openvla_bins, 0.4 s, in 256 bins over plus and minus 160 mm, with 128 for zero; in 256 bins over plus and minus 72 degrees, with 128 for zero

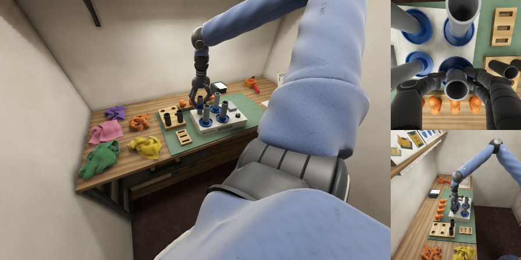R 33 -182 857, 0 71 70, -95 22 -22, 37, tips 0 -31 176, 15 28 178, -15 29 178. Base. Head -46 44. Camera 629, 0 -72 -70

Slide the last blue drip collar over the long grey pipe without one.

128 154 153 128 128 128 38 128 128 128 128 128 128 128 128 128 128 128 128 128 128
